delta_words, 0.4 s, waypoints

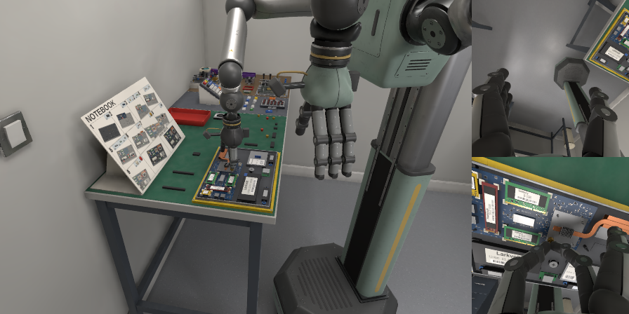R -11 566 886, 0 100 0, -16 0 99, 0, tips 0 -8 145, 23 92 138, 0 6 146, -23 91 138. L 144 261 466, 0 100 0, -17 0 98, 126, tips 0 76 145, 23 -74 147, 0 -74 147, -23 -74 147. Base. Camera 620, 0 52 85, 100 0 0

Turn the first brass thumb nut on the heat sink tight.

R left 1 down 10 ccw 34t500503499i500500500m500496498r500500500 L right 0 B500500500
